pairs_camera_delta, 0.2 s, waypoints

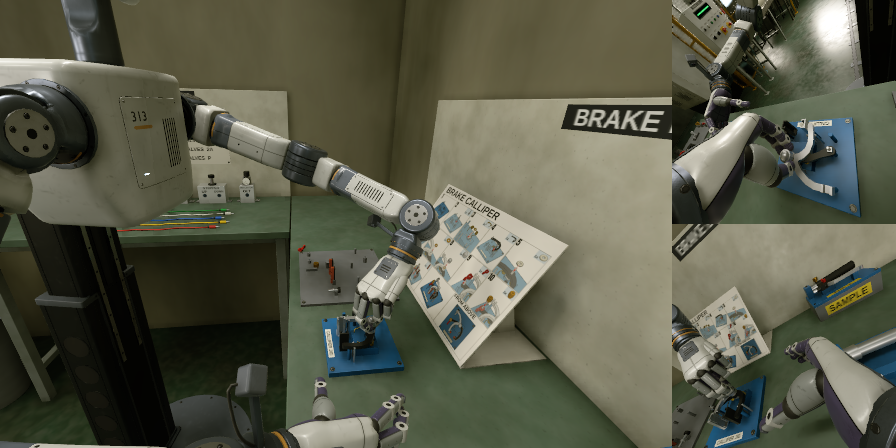R 32 246 432, 24 1 97, 96 12 -24, 96, tips 15 -12 123, 21 106 124, 4 106 125, -13 107 122, -28 104 102. L 72 194 606, -3 93 37, 74 -23 63, 13, tips 14 -32 124, 24 -59 125, 6 -61 125, -10 -43 56, -22 -42 50. Base. Camera 474, 2 -93 -37

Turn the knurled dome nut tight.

R: position x=+0 y=+0 z=+0 index index_x=+0 index_y=+0 index_z=+0 ring ring_x=+0 ring_y=+0 ring_z=+0 | L: position x=+1 y=+1 z=-1 rotation rx=+0.1 ry=+0.0 rz=-0.1 grip=+6 thumb thumb_x=+0 thumb_y=+4 thumb_z=+0 index index_x=+0 index_y=-4 index_z=+0 middle middle_x=+0 middle_y=-4 middle_z=+0 ring ring_x=+0 ring_y=+0 ring_z=+0 little little_x=+1 little_y=+1 little_z=+1 | base forward=+0 left=+0 turn_left=+0.0
